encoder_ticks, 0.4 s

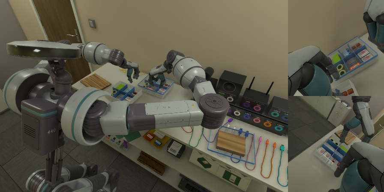R joints 118 65 -88 109 119 -67 -53, 630 -238 205, 1 0 -100, -1 100 0, 20, tips 22 29 153, 23 84 154, 9 54 92. L joints 117 31 -87 123 54 -89 85, 633 -51 203, 0 -1 -100, -99 12 0, 36, tips 22 -30 153, 30 -86 154, 6 -86 154. Torso joints 429. Base. Camera -263 -636 943, 66 37 -65, 46 -89 -5
3391,2791,1045,3286,3402,1282,1450,20,22,29,153,23,84,154,9,54,92,3382,2401,1056,3452,2663,1036,3019,36,22,-30,153,30,-86,154,6,-86,154,429,0,0,2048

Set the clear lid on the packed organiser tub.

3391,2792,1046,3286,3403,1282,1448,20,21,30,153,23,86,155,8,54,93,3382,2400,1056,3451,2663,1035,3019,36,22,-30,153,30,-86,154,6,-86,154,429,18,1,1908
